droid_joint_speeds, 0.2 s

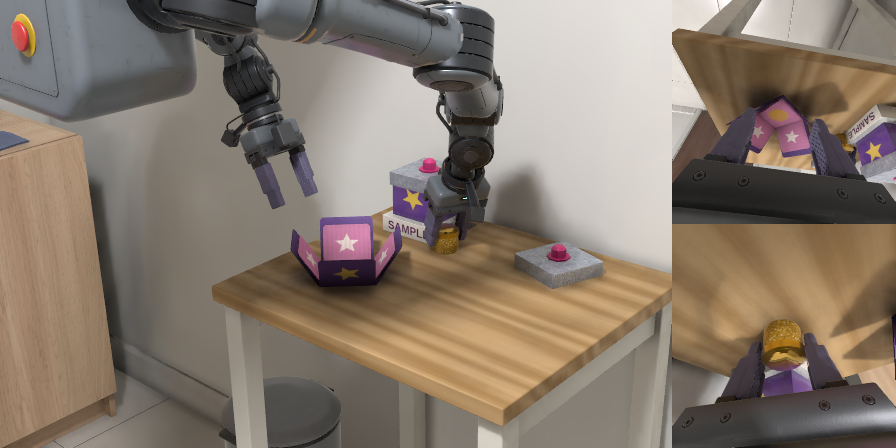R joints 70 13 -107 50 -39 10 63, 615 -50 31, 16 39 -91, -93 36 0, 47. L joints 74 48 -104 105 -44 -1 54, 430 127 110, 2 -47 -88, 100 3 0, 64. Torso joints 508. Base. Camera -596 -1114 708, 62 69 -38, 73 -68 -4

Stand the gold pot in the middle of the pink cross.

[0.00, 0.00, 0.00, 0.00, 0.00, 0.00, 0.00, 0.56, 0.00, 0.00, 0.00, 0.00, 0.00, 0.00, 0.00, 0.32, 0.000, 0.000, 0.000, 0.00]
